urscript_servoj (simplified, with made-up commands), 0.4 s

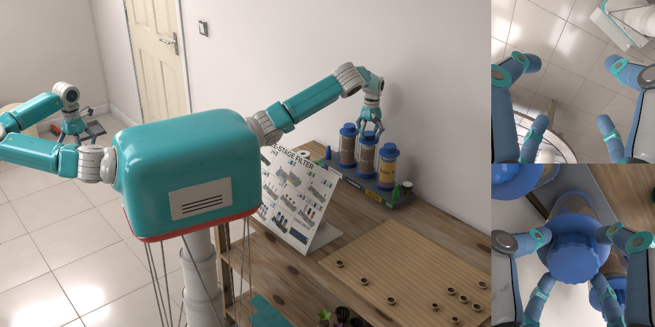R joints 34 117 -83 69 -44 62 108, 177 -790 227, 0 -1 -100, 93 38 0, 58, tips 0 -36 123, 35 0 123, 0 36 123, -35 0 123. L joints 76 79 -53 125 -73 98 -31, 355 294 346, 0 0 -100, -9 -100 0, 80, tips 0 46 123, 47 0 123, 0 -47 123, -46 0 123. Torso joints 581. Base. Camera -1408 338 1259, 80 -30 -52, -38 -92 -5
right: servoj([0.5850, 2.0427, -1.4422, 1.2085, -0.7739, 1.0800, 1.8855])
right: rq_move(138)
right: set_thumb([0.000, -0.036, 0.123])
right: set_index([0.035, 0.000, 0.123])
right: set_middle([0.000, 0.036, 0.123])
right: set_ring([-0.035, 0.000, 0.123])
left: servoj([1.3265, 1.3861, -0.9247, 2.1746, -1.2809, 1.7152, -0.5370])
left: rq_move(94)
left: set_thumb([0.000, 0.046, 0.123])
left: set_index([0.047, 0.000, 0.123])
left: set_middle([0.000, -0.047, 0.123])
left: set_ring([-0.046, 0.000, 0.123])
set_torso([0.581])
set_base([0.000, 0.000, 0.0000])

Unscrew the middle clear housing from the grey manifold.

right: servoj([0.5307, 2.0439, -1.4026, 1.2052, -0.7511, 1.0731, 2.4476])
right: rq_move(156)
right: set_thumb([0.000, -0.031, 0.123])
right: set_index([0.030, 0.000, 0.123])
right: set_middle([0.000, 0.032, 0.123])
right: set_ring([-0.030, 0.000, 0.123])
set_base([0.000, 0.000, -0.0002])
